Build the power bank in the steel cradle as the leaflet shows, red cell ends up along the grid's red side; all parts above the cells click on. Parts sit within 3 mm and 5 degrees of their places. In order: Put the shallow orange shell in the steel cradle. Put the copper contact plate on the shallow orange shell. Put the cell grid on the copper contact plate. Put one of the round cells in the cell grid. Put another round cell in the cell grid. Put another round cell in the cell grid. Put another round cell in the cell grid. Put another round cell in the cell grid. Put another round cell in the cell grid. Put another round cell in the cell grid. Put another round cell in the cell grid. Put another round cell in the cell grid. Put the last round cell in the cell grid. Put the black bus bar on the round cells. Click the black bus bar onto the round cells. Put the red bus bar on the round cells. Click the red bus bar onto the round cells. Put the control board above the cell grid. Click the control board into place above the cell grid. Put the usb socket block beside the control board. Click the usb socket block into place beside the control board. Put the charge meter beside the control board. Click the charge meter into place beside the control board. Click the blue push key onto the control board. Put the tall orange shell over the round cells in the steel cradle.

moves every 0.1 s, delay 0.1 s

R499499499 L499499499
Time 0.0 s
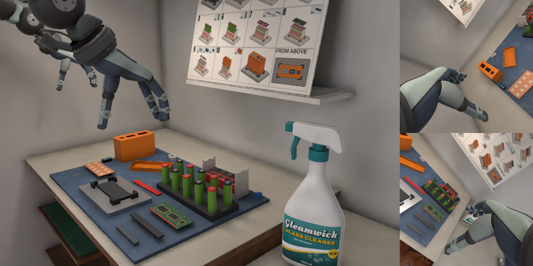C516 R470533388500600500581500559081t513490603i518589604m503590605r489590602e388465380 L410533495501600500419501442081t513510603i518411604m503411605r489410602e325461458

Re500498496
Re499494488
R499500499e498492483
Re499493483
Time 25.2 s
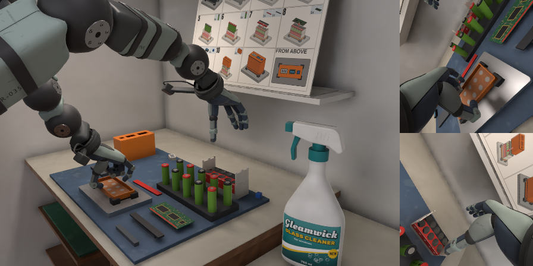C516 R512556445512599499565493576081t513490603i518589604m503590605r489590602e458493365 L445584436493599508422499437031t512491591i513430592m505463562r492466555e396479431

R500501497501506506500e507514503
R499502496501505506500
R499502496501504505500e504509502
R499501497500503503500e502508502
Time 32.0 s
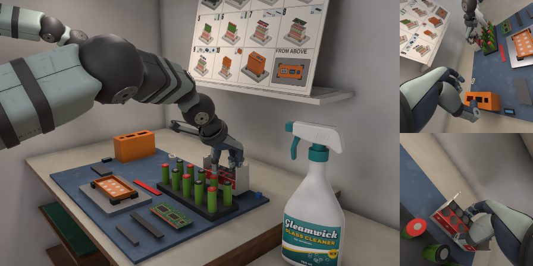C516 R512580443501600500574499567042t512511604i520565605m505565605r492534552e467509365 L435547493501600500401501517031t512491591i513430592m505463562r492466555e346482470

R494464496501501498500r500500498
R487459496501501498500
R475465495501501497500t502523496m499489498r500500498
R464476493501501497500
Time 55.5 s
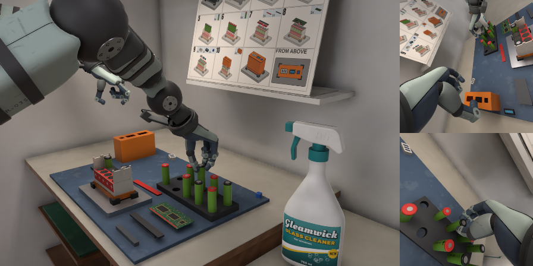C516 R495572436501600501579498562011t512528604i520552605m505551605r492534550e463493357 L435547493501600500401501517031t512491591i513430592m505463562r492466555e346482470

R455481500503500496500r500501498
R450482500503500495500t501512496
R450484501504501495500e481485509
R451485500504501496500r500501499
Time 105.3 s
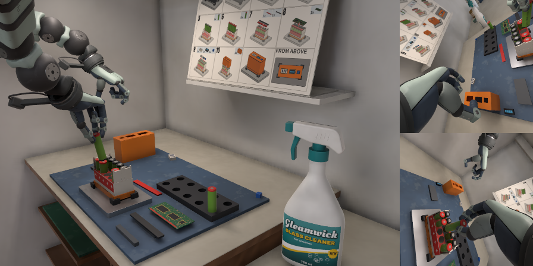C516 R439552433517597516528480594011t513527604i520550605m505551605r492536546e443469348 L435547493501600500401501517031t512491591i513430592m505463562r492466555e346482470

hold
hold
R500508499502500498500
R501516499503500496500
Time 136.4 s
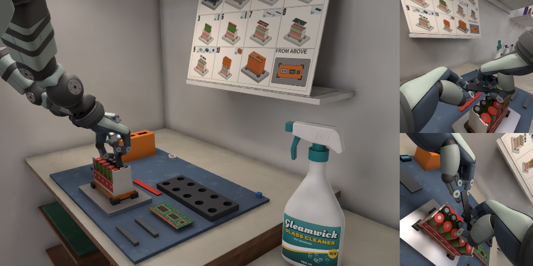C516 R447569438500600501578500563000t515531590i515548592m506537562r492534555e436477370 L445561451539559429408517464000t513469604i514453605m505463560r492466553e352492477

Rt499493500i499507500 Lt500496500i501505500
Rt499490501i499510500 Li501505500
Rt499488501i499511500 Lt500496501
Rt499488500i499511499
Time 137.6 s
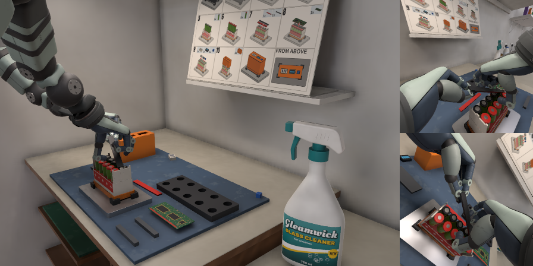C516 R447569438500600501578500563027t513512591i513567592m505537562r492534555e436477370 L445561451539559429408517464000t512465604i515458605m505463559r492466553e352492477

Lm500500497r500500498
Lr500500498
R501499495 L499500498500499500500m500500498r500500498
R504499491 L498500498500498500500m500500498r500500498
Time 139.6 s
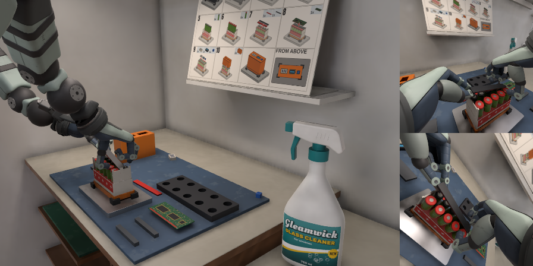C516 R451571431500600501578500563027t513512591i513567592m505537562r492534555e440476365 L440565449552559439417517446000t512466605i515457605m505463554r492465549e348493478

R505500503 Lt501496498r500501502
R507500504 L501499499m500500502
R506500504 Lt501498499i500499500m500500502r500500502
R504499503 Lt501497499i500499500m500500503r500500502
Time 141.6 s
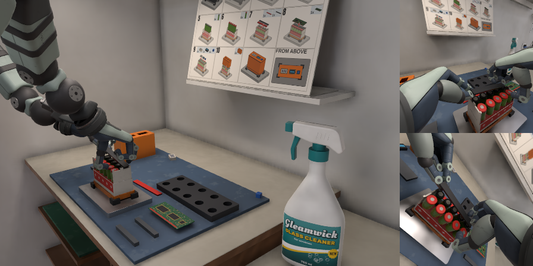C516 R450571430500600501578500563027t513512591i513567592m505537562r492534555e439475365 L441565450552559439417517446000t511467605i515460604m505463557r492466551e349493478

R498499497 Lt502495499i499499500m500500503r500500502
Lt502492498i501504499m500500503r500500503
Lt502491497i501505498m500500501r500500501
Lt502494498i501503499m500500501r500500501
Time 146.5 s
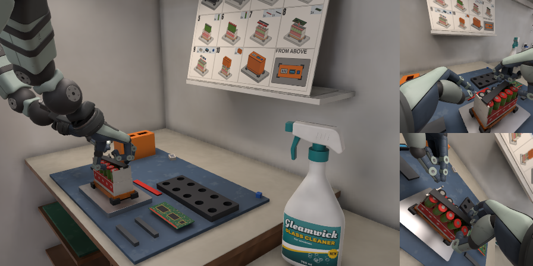C516 R449571430500600501578500563027t513512591i513567592m505537562r492534555e439475365 L438566454552559439417517446000t510465603i516457605m505463557r492465551e350491476

L500499499
hold
L499498497499500504500
L498496495498500508500i501502499
L498495493497500510500t501501500i500499500m500500501
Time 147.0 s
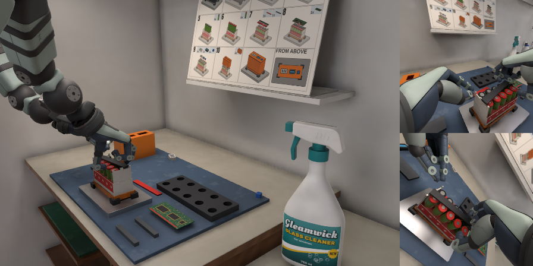C516 R449571430500600500578500563027t513512591i513567592m505537562r492534555e439475365 L438565454549561438417513446000t510465603i516457605m505463557r492465551e350489475

L497495493497499510500t501510501i499490502m500500503r500500502
L497495490500499509500t501517501i498482501m500500505r500501504
L498496485505500507500t501517501i498483501
L501497483507500505500t501511500i498489499
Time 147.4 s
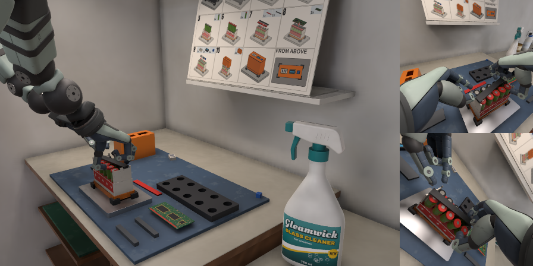C516 R449571430500600501578500563027t513512591i513567592m505537562r492534555e439475365 L436564449540568439416500445013t511478604i515443607m505463562r492466554e353478466

L504499483506500504500t501504500i499496499
L504503488
L503506493
L502506498i499501500
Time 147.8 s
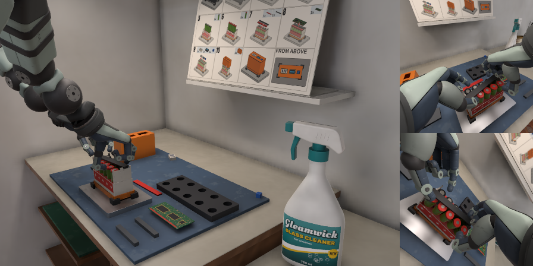C516 R449571429500600501578500563027t513512591i513567592m505537562r492534555e439475365 L438565444538573442416500445019t512482604i514439606m505463562r492466555e358476462

L502504500t500499500
L503501501501500500500
L504499502
L505499503
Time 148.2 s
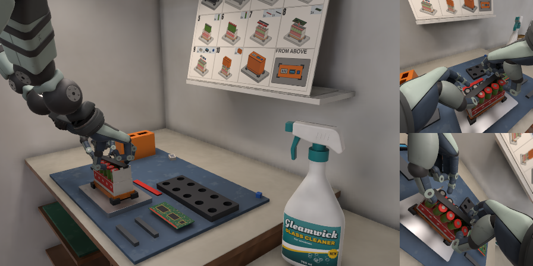C516 R449571430500600500578500563027t513512591i513567592m505537562r492534555e439475365 L439566445538573443416501445018t512482604i513440606m505463562r492466555e360476462

L505500503
L504500503
L504499503
L503499502
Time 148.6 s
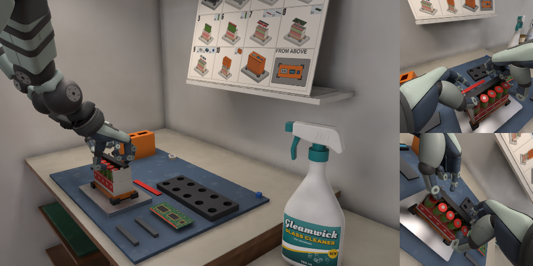C516 R449571430500600501578500563027t513512591i513567592m505537562r492534555e439475365 L441566447538573443416501446018t512482604i513440606m505463562r492466555e361477463

L502499501
L502499500
hold
hold
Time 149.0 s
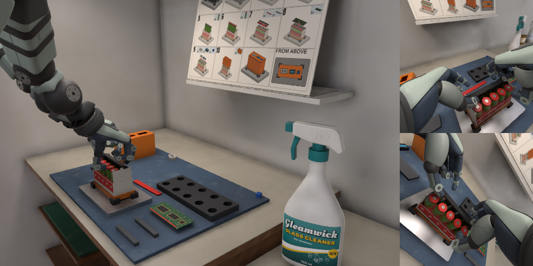C516 R449571430500600501578500563027t513512591i513567592m505537562r492534555e439475365 L442566448538573443416501445018t512482604i513440606m505463562r492466555e361477463

hold
R504499502
R509500506
R510500507
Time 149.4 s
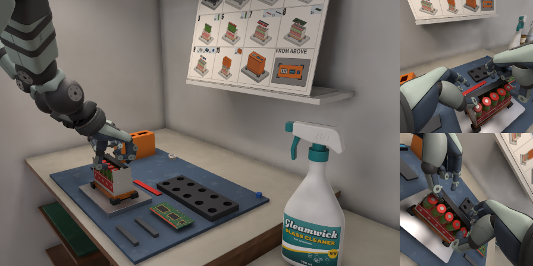C516 R450571431500600501578500563027t513512591i513567592m505537562r492534555e439475365 L442566448538573443416501445018t512482604i513440606m505463562r492466555e361477463

R509499506
R506499504 L500499499
R503499502 L500499499
R502500501
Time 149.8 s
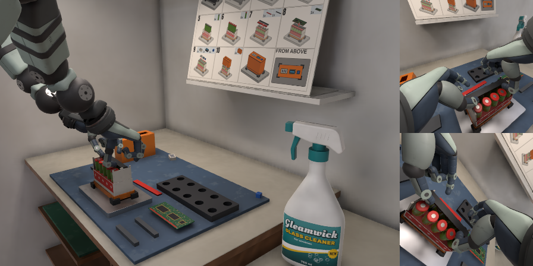C516 R454571434500600500578500563027t513512591i513567592m505537562r492534555e441477366 L443566448538573443416501445018t512482604i513440606m505463562r492466555e361477463

R502500500 L500499499
R501499500
hold
L498497499
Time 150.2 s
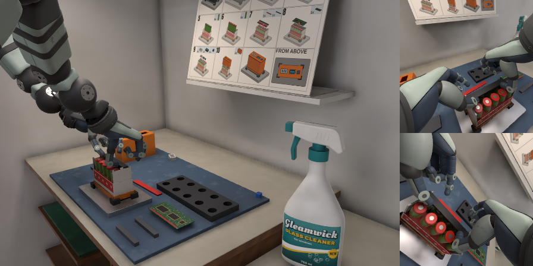C516 R455571434500600500578500563027t513512591i513567592m505537562r492534555e441477366 L443566448538573443416501445018t512482604i513440606m505463562r492466555e361477463

L496495500
L494494504
L493495508
L495499512
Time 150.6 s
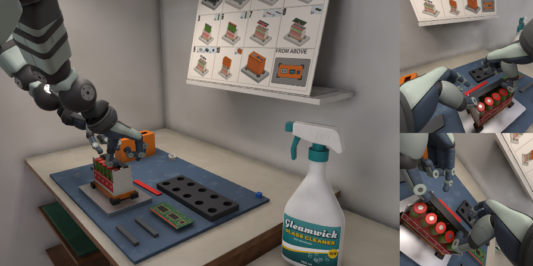C516 R455571434500600501578500563027t513512591i513567592m505537562r492534555e441477366 L440564450538573443416501445018t512482604i513440606m505463562r492466555e358476463

L498502514
R501500499 L500505510
L501507505
L501506501
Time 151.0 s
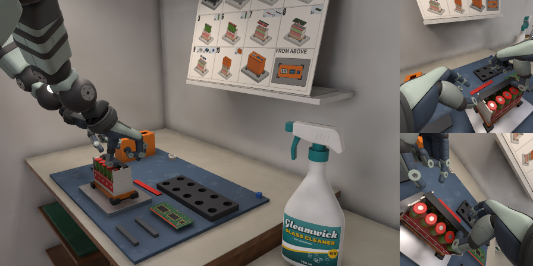C516 R455571434500600500578500563027t513512591i513567592m505537562r492534555e441478366 L440567455538573443416500445018t512482604i513440606m505463562r492466555e358479465

L501503499
hold
hold
hold
R496499495 L500500498
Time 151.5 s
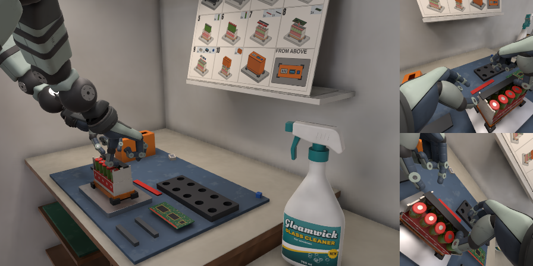C516 R455571434500600500578500563027t513512591i513567592m505537562r492534555e441477366 L441568456538573443416501445018t512482604i513440606m505463562r492466555e358480466

R492499492 L500500497
R490499491 L500499497
R490499490 L501499497
R492500492 L501499497
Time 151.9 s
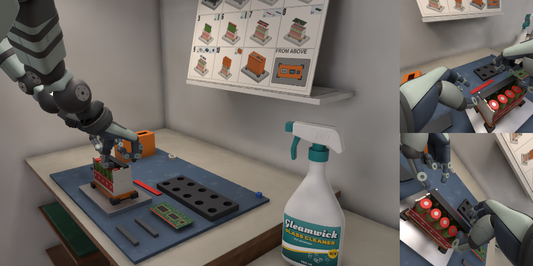C516 R452571432500600501578500563027t513512591i513567592m505537562r492534555e440476366 L441568455538573443416501445018t512482604i513440606m505463562r492466555e359480466

R496501495 L501499497
R498502497
R498502498
L500500498
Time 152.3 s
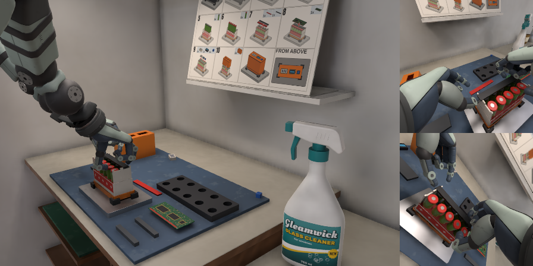C516 R450571430500600501578500563027t513512591i513567592m505537562r492534555e439476365 L441568455538573443416501445018t512482604i513440606m505463562r492466555e359480466

R499500498
L500499498
L500499498
R499499498 L500499498
L500499498
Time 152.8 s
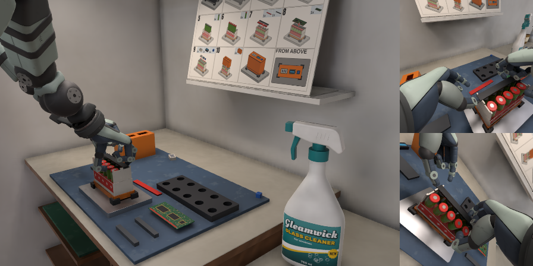C516 R449572430500600501578500563027t513512591i513567592m505537562r492534555e439476366 L442568454538573443416501445018t512482604i513440606m505463562r492466555e359480466

L500499498
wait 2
L500499498
hold
L501500498
L501500498
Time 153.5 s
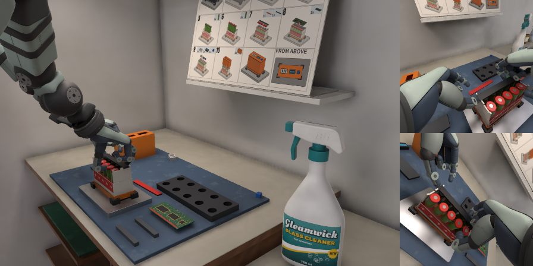C516 R449572430500600501578500563027t513512591i513567592m505537562r492534555e439476365 L442568454538573443416501445018t512482604i513440606m505463562r492466555e360480466

L500499498
L500499498
hold
L500499498
hold
Lt501499501
hold
R501499499 L498499500
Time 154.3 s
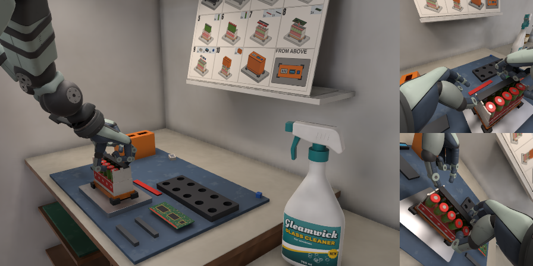C516 R449572430500600501578500563027t513512591i513567592m505537562r492534555e439476365 L442568454538573443416501445018t512481604i513440606m505463562r492466555e360479465

R502499500 L496498502
R502497500 L494495505
R501494500 L492491508501501500500
R501491501 L492489511504503502500
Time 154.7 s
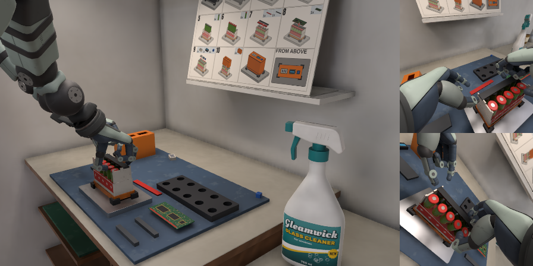C516 R450571430500600500578500563027t513512591i513567592m505537562r492534555e439475365 L440566456538573443416501446017t513481605i513440606m505463562r492466555e357479465

R500491503t500502500i500498500 L493490513507505504500
R498494504t501506500i501495500 L494490515509508506500
R497498506t501509500i501491500 L493489517511509507500
R496500507t501511500i501489500 L493487518512509506500
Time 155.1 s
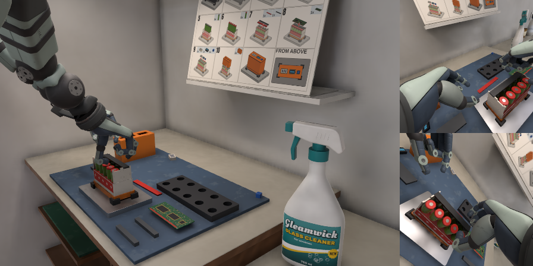C516 R450568432500600501578500563023t514515591i514564592m505537562r492534555e438475365 L437562463527581449411501454017t513481605i513440606m505463562r492466555e355474461

R495500507i501489500 L492488519512510506500
R495499508i501489500 L491488518512510506500
R495499507t501504500i501495500 L491488518512510505500
R496499505t500505500i500496500 L492488518513510504500
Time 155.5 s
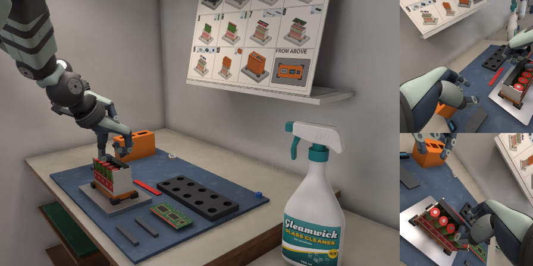C516 R448568437500600500578500563007t514525591i515551592m505537562r492534555e436476368 L433557472514592462405501468017t513481605i513440606m505463562r492466555e355470456

R497500504t500502500 L492488518513510504500
Rt500498498i501495498m500500499r500500499 L492488517513509503500
Rt500497500i500499500m500500501r500499500 L491489517513509503500
R500500498t500501500 L491489517513510503500
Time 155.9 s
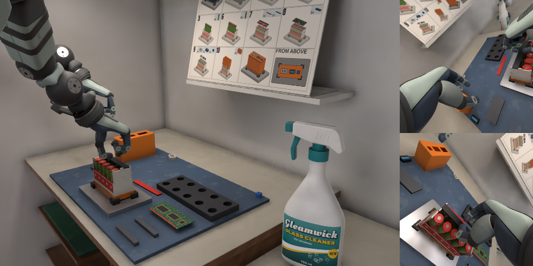C516 R447569438500600500578500563003t515527590i516547591m506537562r492534555e435477370 L430553482505598480402501482017t513481605i513440606m505463562r492466555e356468452

Rt500503501m500500501r500500501 L492489517513510502500
Rt500505500 L493491514511507501500
Rt500502499i500498499m500500499 L494493509507505501500
Rt500504498i501496498m500500497r500500498 L497495504504503501500
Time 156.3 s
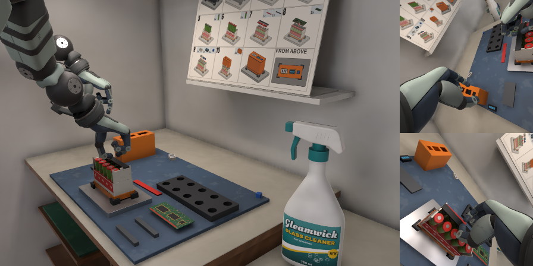C516 R447569438500600500578500563001t515529591i515548592m506537563r492534556e435477370 L426549490501600497400501495017t513481605i513440606m505463562r492466555e356467450

Rt500502500i500500499m499500500r500500499 L499498502503501500500
Ri500501500m500500501r500499500
Rt500500501r500500501
Ri500501501
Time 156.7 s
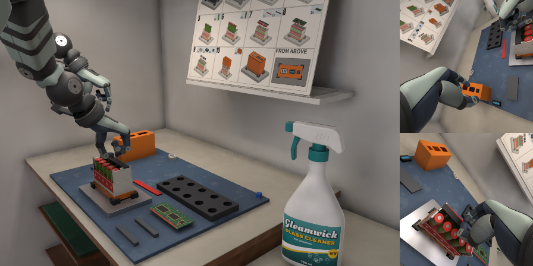C516 R447569438500600500578500563000t515531590i516547591m505537562r492534555e435477370 L426548491501600500400501497017t513481605i513440606m505463562r492466555e356466449

hold
hold
R500505498
R499510497
R499510498
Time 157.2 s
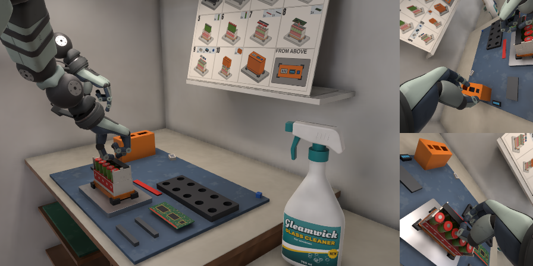C516 R447570438500600501578499563000t515531590i516548591m506537562r492534555e435477370 L426548491501600500400501497017t513481605i513440606m505463562r492466555e356466449

R499511498
R499514498 L500499499
R499516498t500502500i500498500m500500499e506510508
R499516498t501508497i501492497m500500497r500500498
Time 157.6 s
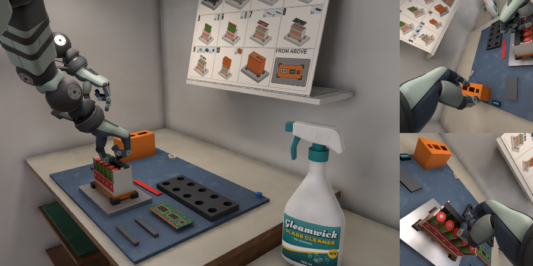C516 R447571438501600502578498562000t514531588i516548589m506537562r492534555e436478371 L425548490501600500400501497017t513481605i513440606m505463562r492466555e356466450

Rt502515494i502487494
Rt503517492i503485493m500500497r500500497
Rt503514494i502488495m500500497
Rr500500498
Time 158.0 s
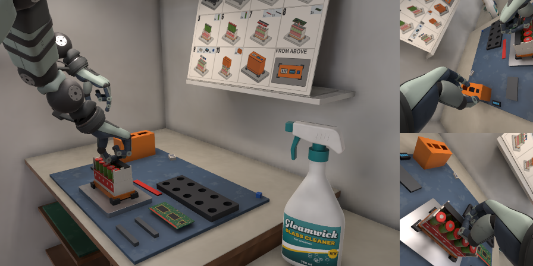C516 R447572439501600502578498562000t514535586i517545587m506537559r492534553e437479371 L426548491501600500400501497017t513481605i513440606m505463562r492466555e356467450

Rt503513494m500500497r500500498
hold
Rt503512495m500500497r500500498
Ri502489496r500500498
Rt502511495m500500498r500500498
Rt502511496i501490497m500501498r500501498
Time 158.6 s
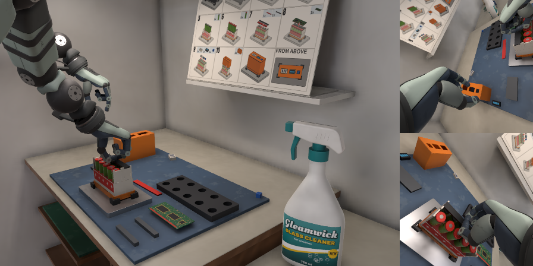C516 R447572439501600502578498562000t514535586i516545587m506537554r492534549e437479371 L426548491501600500400501497017t513481605i513440606m505463562r492466555e356467450

hold
Rt502510496
Rr500501499 Lt500502500i500498500m500500501
Lt500509501i501490501m499499513
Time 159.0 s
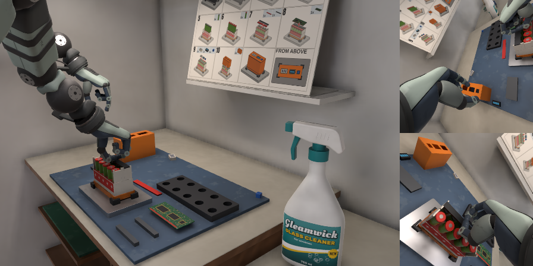C516 R447572439501600502578498562000t515535586i517544587m506538553r492535548e437479371 L426548491501600500400501497017t513481605i513439606m505463563r492466555e356467450

Lt500520501i503480501m498486531
Rr500501499 Lt500526499i505476499m498460540
Lt500522497i504482498m500450530
Li505489497m501464513
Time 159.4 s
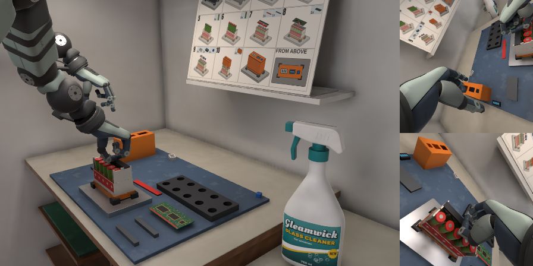C516 R447572439501600502578498562000t515535586i517544587m506538553r492536547e437479371 L426548491501600500400501497059t513501606i516418606m503442600r492466555e356467450

Lm502478501
hold
hold
Rt501509497i500492498
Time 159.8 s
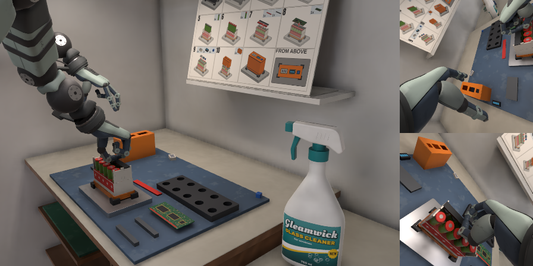C516 R447572439501600502578498562000t515535586i517544587m506538553r492536547e437479371 L426548491501600500400501497081t513510603i520414605m505411605r492466555e356467450

Rt501507497i500493498 Li500497499
Rt501507498i500494499
Rt501506498
Rt501506499i499495500
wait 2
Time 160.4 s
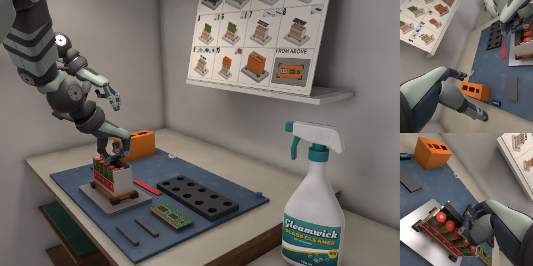C516 R447572439501600502578498562000t514535586i517544587m506538553r492536547e437479371 L426548491501600500400501497081t513510603i520412605m505410605r492466555e356467450

Ri501494499
hold
Rt502507498
R498509496
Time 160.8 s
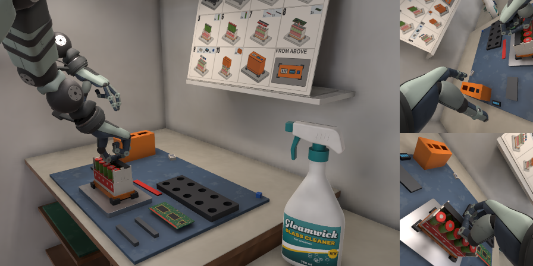C516 R447572439501600502578498562000t515535586i518544587m506538553r492536547e437479371 L426548491501600500400501497081t513510603i520412605m505410605r492466555e356466450

R498500497
R498495497t501506498
R499493497t501505498i499496499
R499491497t500504498m500500501r500500501 L502499493500499500500t500492501i500504500m500504500
